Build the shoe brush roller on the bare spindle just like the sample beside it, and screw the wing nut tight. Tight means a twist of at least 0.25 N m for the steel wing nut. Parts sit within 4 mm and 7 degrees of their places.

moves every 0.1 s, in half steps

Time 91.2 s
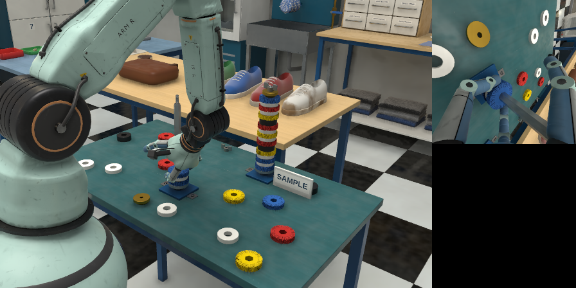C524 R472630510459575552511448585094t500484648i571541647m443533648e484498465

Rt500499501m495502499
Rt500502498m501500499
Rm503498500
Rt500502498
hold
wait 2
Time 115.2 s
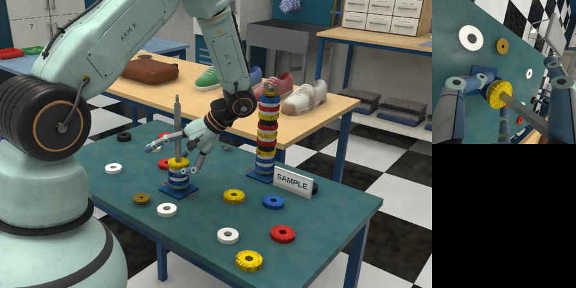C524 R476624507435575511453450572109t500470645i571541647m436538647e485501469

Rt500499502
hold
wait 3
R512492498t500487500i489494500m510494500
R525480497
R547464496i491495499m510494500
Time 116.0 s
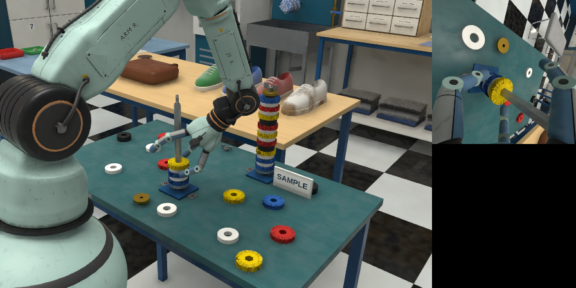C524 R479622507435575511453450572103t500460647i562536648m443533647e486501467

R566452492499502497500i492496499m510494500
R581448492498504495500t500495500i491495500m510494500
R589452493499506493500t500499500i490494500m510494500
R596458494498508488500t500501500i490494500m510494500
R600466494497510486500i490494500m504497500
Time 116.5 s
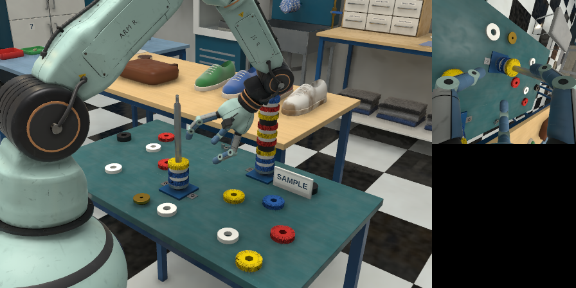C524 R498610505439578512454452575087t500455647i550529647m456526647e489498460

R599480495496512483500i490494500m504498500
R602494499495514481500t500503500i497498500m504498500
R602508505492516477500t500511497i489494498m515492497
R599518511492518473500t500502500i497498500m503498500
R599524517491520470500t500496500i498499500m498501500
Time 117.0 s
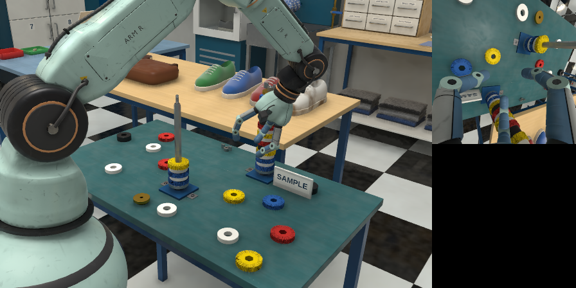C524 R529608506458590515457466584061t500463645i536521646m468519645e495502458

R597528523488520471500m495503501
R596526529488520471500
R596524535487520473500
R593526536489520474500
R590534533489518474500
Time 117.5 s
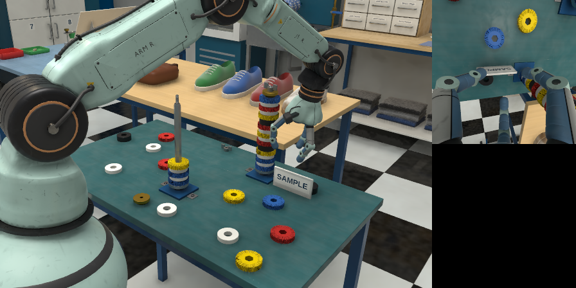C524 R556615513483598509467486593070t500457646i537522646m463521646e501516463

R581552529488518476500
R564570524487516479500
R541572515491512485500
R520564508496506490500
R507544503
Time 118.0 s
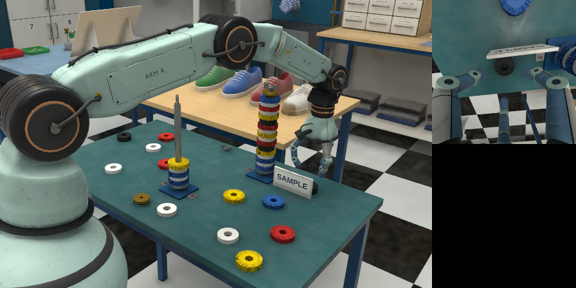C524 R571631517498600500478499597070t500457646i537522646m463521646e506537469

R501526503
R499514502499502497500
R499510502
R500504500500500500500
hold
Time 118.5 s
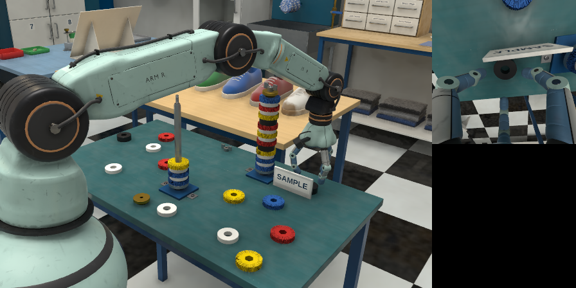C524 R571635517500600500478500598070t500457646i537522646m463521646e506540470

hold
hold
Rm509495501
hold
Rm509494500
Rm510494499
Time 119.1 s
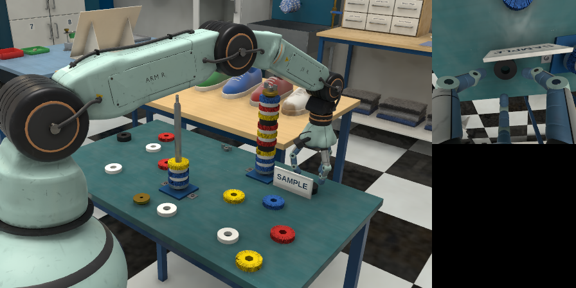C524 R571635517500600500478500598064t500457646i537522646m471517647e506540470

hold
hold
Rm502499500
hold
hold
R499510502
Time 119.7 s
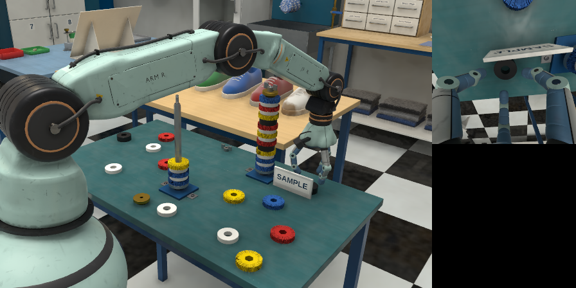C524 R571635517500600500478500598058t500457646i537522646m479512646e506540470

R499520502
R499530502
R499536502
R500532500
R500522500
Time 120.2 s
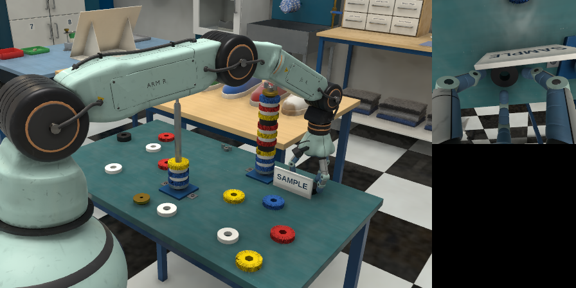C524 R571643518500600500478500598058t500457646i537522646m479512647e507546470

R500512500
R500504500
hold
hold
Rt500510500i490495500m507496501
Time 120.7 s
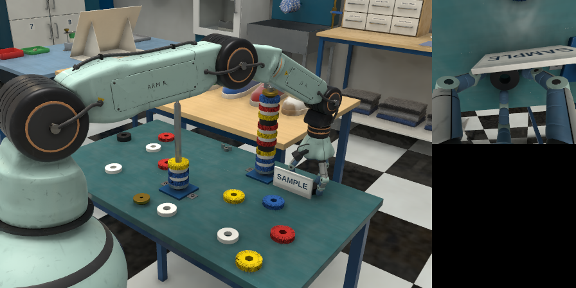C524 R571644518500600500478500598057t500457646i537521646m479512647e507547470

Rt500513500i490494500
Ri491495500m507496500
Ri495497500m507496499
Rt500506500i492494499m507496499
Rt500509500i490492499m510494498
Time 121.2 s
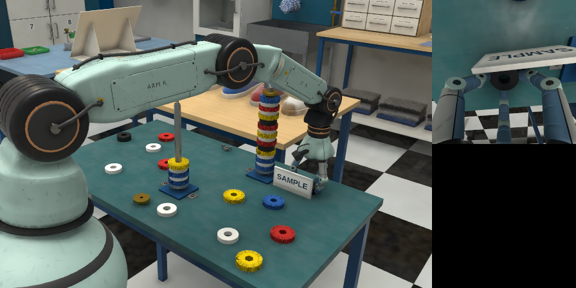C524 R571644518500600500478500598040t500467647i530518647m486508648e507547470

Rt500511499i489491498m511494497
Rt500513497i487489496m513493494
Rt500514495i487488495m514492492
Rt500515493
hold
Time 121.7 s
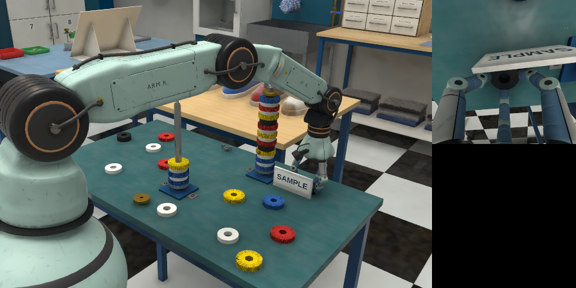C524 R571644518500600500478500598038t500469647i530517648m488508649e507546470

hold
R500488500
R500470500
R500442500
R496420498
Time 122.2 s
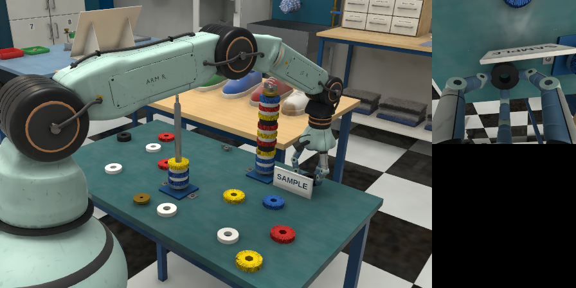C524 R571635518500600500478500598038t500469647i531517648m488509648e506541470

R486408492
R471410486500502500500
R447432476
R422456468499502502500
R407482468499504502500
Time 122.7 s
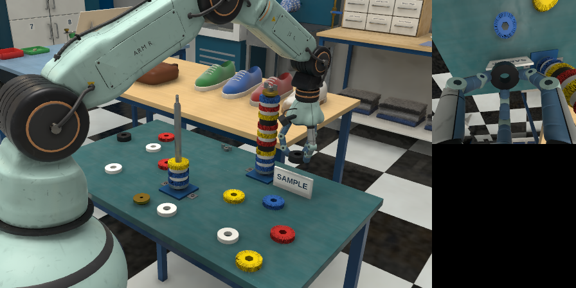C524 R558617512501600501480500598038t500469647i531517648m488509648e498514466

R403500473
R398514480499504502500
R398520490499504502500
R399522504499504502500
R403524516499504502500
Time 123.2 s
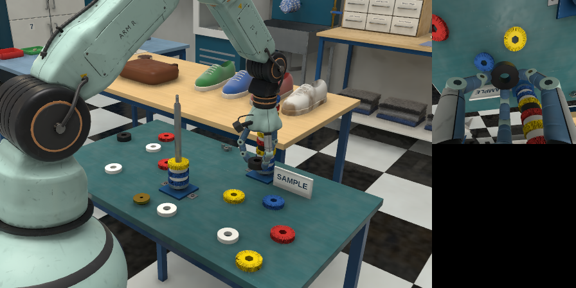C524 R530622509500600500484500599038t500469647i531517648m488509648e486499465

R406528533
R417532550500502500500
R433540563500504500500
R450550570
R468564562
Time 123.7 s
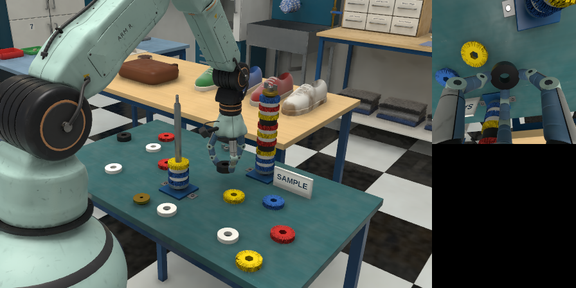C524 R512633524501600500486501599038t500469646i531517648m488509648e479503476

R484570550
R495556528502502501500
R498538510
R499518502
hold
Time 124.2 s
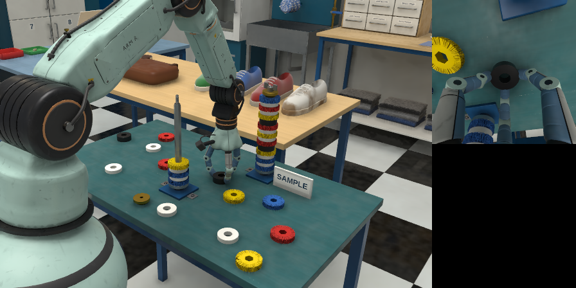C524 R510644530500600500487500599038t500469647i531516648m489509648e480514483

hold
Rt500490500i510506500m492505500
Rt500483500i516509501m491505501
Rt500482500i516509501m485509504
Rt500491500i516510500m486508503
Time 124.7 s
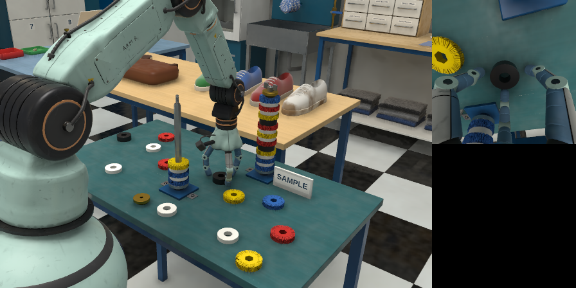C524 R510644530500600500487500599069t500452646i546525649m477515651e480514483

Rt500501500i513509499m488505501
Rt500505500i511507499m491504499
Ri508506499m491504499
Ri507504499m490505498
Rt500501500i506504499m490505498
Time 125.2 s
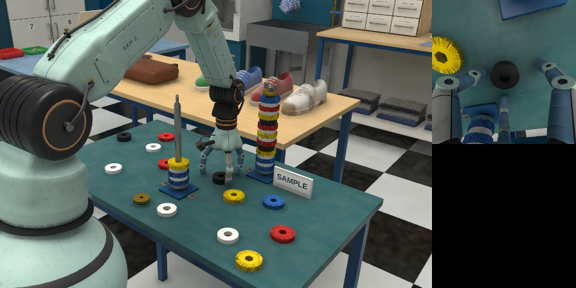C524 R510644530500600500487500599088t500456646i560534648m464521650e480514483

Ri505503499m489506498
Ri505503499m488506498
Ri504503500m489506498
R500498500i504502500
R497488497501500503500i504502499
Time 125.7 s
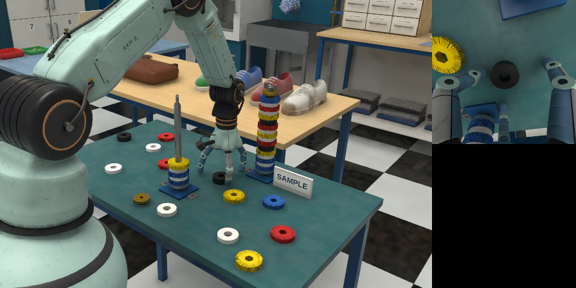C524 R511644530500600500487500599105t500457646i568539647m448530647e480514483

R494478493506502507500i503502499
R486472486512506513500
R481470479516510519500
R479476478519512523500
R482484482520512525500
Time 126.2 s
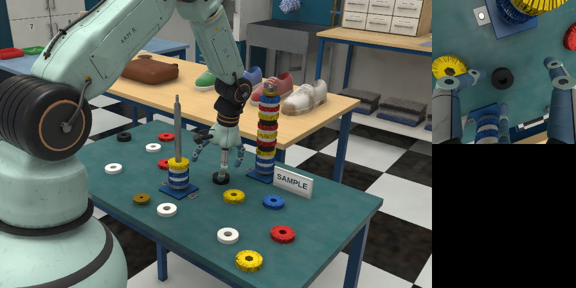C524 R506637526488599512495487599108t500457646i571541647m447531647e481506476

R487492484522512526500
R490494487524510525500
R491498490527510524500
R494500493527510524500
R497504497525508523500
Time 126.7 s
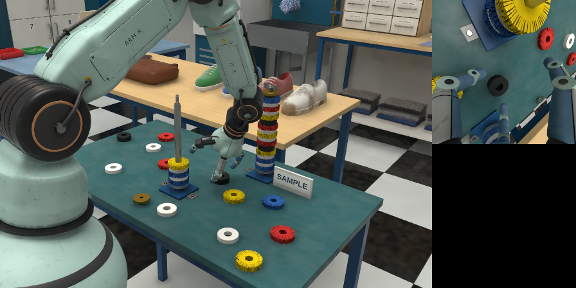C524 R503635524467586538511464592108t500457646i571541647m447531647e489506470

R496506498523506523500
R494508498520506519500
R494506498516504513500
R494506498510502506500
R494504498507502505500
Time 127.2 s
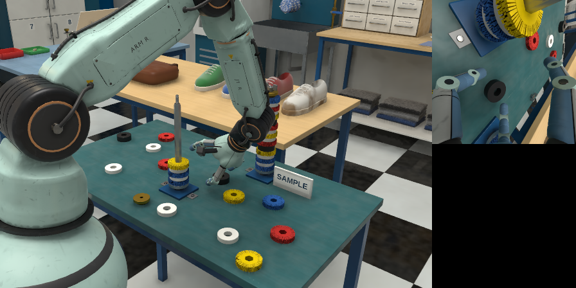C524 R501636524459576551520453586108t500457646i571541647m447531647e495511467

hold
R498502499
hold
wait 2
Rt500513501
Rt500511503
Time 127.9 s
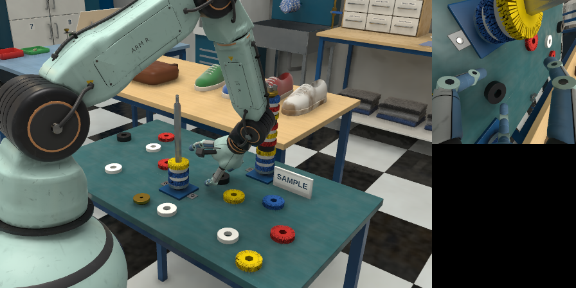C524 R501637524458574552521452585106t500460647i571541647m447531647e495512467

Rt500512502
Rt500514500
Rt500516498
hold
hold
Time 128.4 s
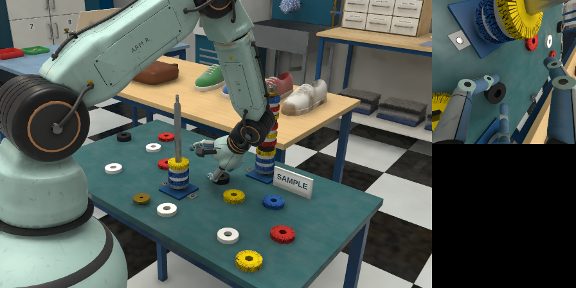C524 R501637524458574552521452585092t500481648i571541647m447531647e495512467

hold
hold
R506510507
R511520511
R508526508
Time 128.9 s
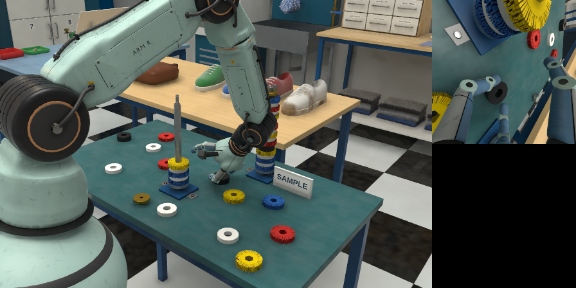C524 R502639525458574552521452585090t500484647i571541647m447531647e496514468

R504528502
R502518501
R500506500
hold
Rm498499500
Rm508494500
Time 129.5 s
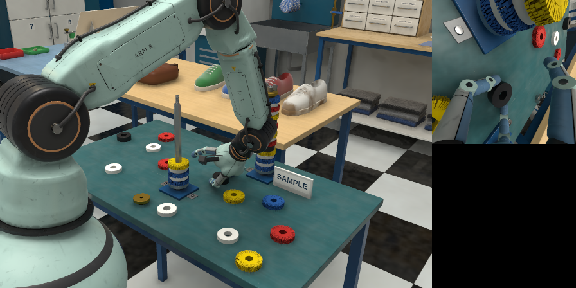C524 R502642525458574552521452585090t500484647i571541647m447531647e498517469

Rm515490500
hold
hold
Rt500501499m506496500
Rt500503499
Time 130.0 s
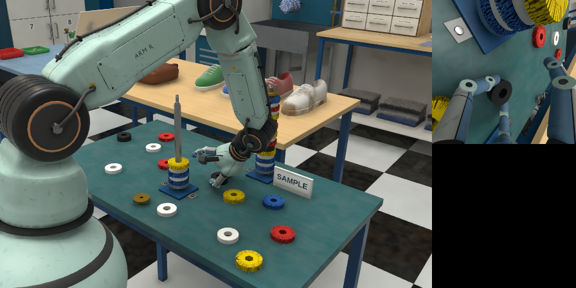C524 R502643525458574552521452585082t500483647i571541647m458524647e498517469

Rt500504498
Rt500505498
Rt500506497
hold
hold
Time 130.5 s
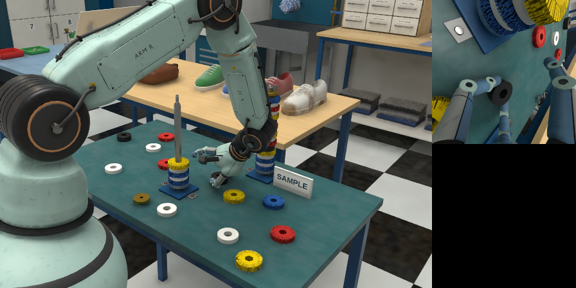C524 R502643525458574552521452585081t500485646i571541647m458525647e498517469

R500486500
R498470499
R498444495
R495422491
R492408488
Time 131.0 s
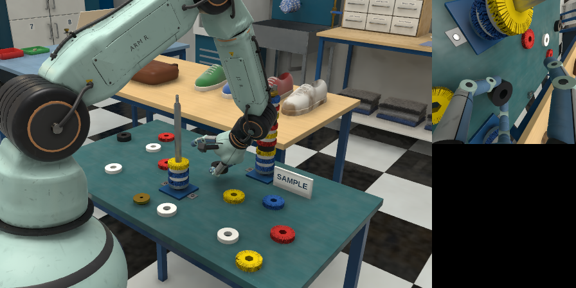C524 R502631524458574552521452585081t500486646i571541647m457525647e494508466

R488400487
R486398486
R487400484
R486400481
R484400481
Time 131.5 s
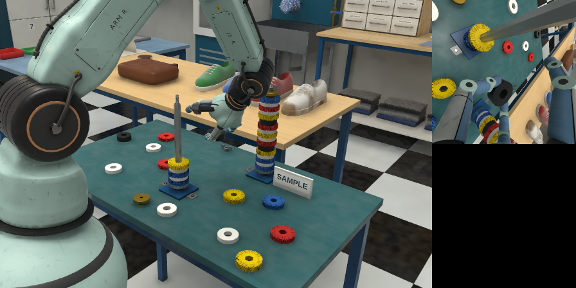C524 R498604520459575552521452585081t500486646i571541647m457525647e481488455

R482402482
R480402481
R473406480
R463408480
R442424483
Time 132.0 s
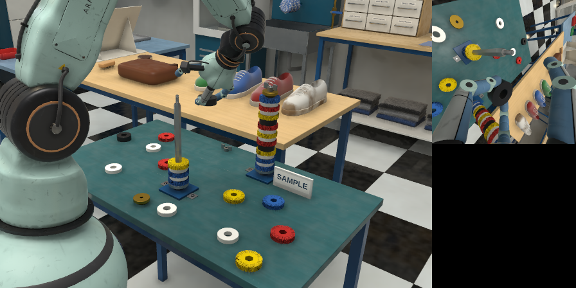C524 R493580515459575552521452585081t500486646i571541647m457525647e464473442

R426446485
R427474487
R443494492
R463502496
R479504498
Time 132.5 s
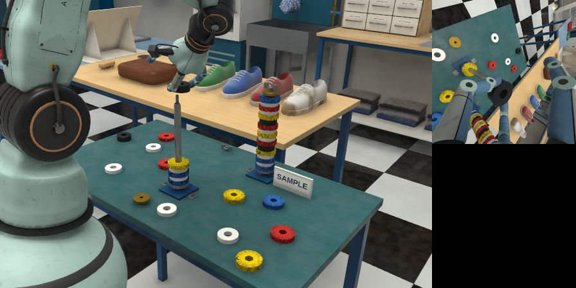C524 R475570511458575552521452585081t500486646i571541647m457525647e452467434

R489504500
R494502500
hold
hold
hold
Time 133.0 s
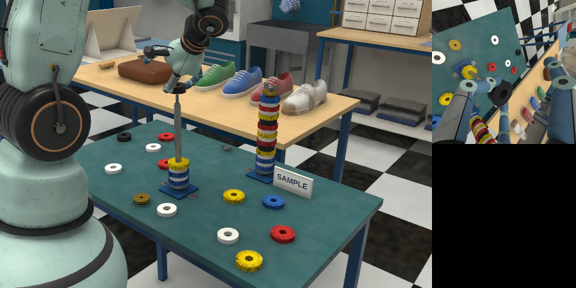C524 R473571511458574552521452585081t500486646i571541647m457525647e451467434

R500504500502496496500
R502510501503492493500
R502522501503492493500
R502534501502492494500
R500540500502496496500
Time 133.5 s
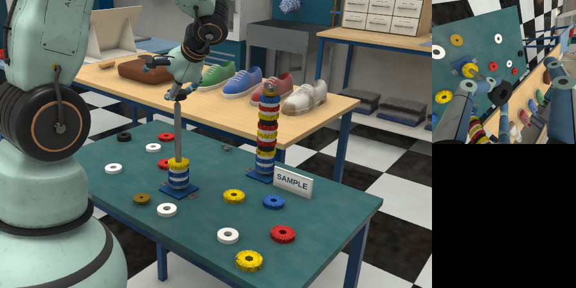C524 R474577511459575551513449585081t500486646i571541647m457525647e453468436

R500538500
R500534500
R500530500
R500528500
R500534500
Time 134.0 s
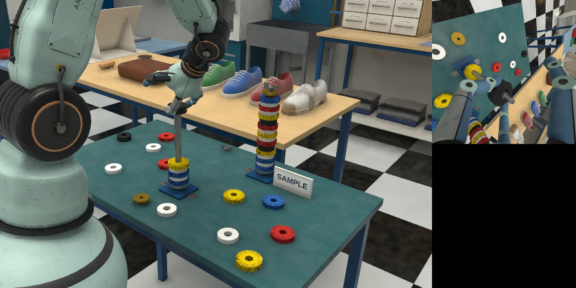C524 R474585511459575551513449585081t500486646i571541647m457525647e458471441

R500554500
R500574500
R502588501
R500594500
R500594500
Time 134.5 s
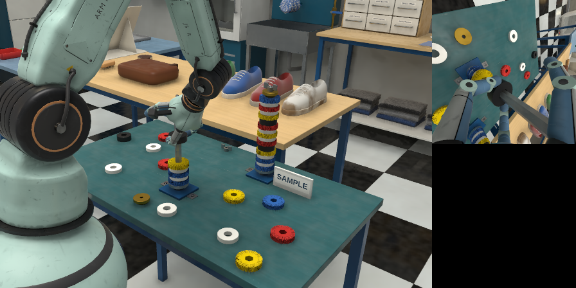C524 R474608511459575551513449585081t500486646i571541647m457525647e470480452

R500588500
R499568497
R497542497
R499520497
R498506499
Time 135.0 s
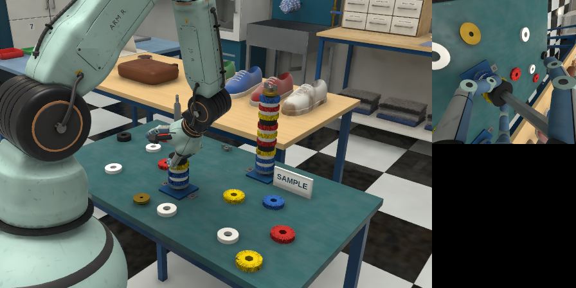C524 R474621511459575552513449585081t500487645i571541647m457525647e479490461

hold
hold
Rt500497502m490506500
Rt500495503m484509498
Rt500494504m484509498
Rt500493504m489507499
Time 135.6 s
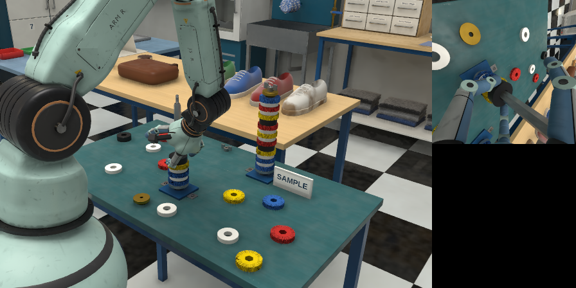C524 R473620511459576552513449585092t500486647i571541647m444533646e479490461

Rt500492503m497502500
Rt500491502m501499501
Rt500491502m503498501
Rt500491501
hold
Rt500493501
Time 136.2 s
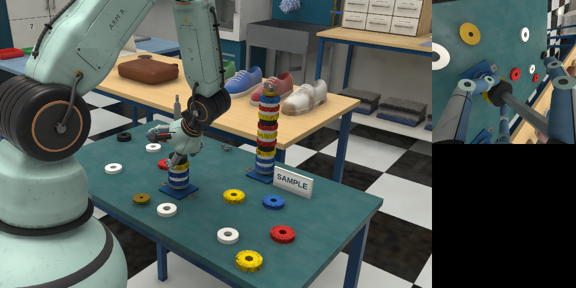C524 R473621511459576551513449585097t500479647i571541647m442534647e479490461

Rt500501500
Rt500506499
R501500498t500507499
R507502488
R516504476
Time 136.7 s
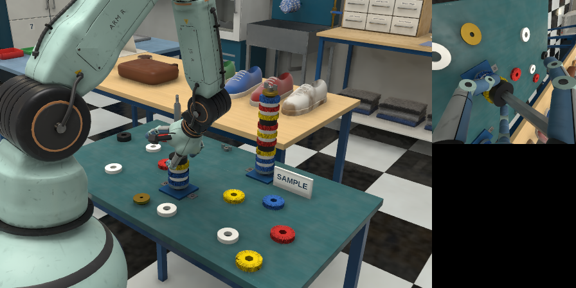C524 R474621510460576552513449585094t500484647i571541647m442534647e480490460

R530508454
R542512435
R552514422
R558514418
R561516419
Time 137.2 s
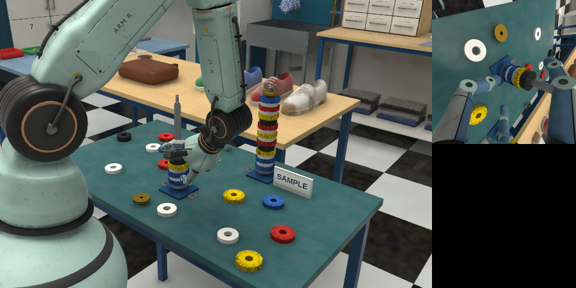C524 R486624493460575552513449585094t500484647i571541647m442534647e490492451

R561516421
R564514423497500501500
R570514425
R576516430497500501500
R582516438497502501500
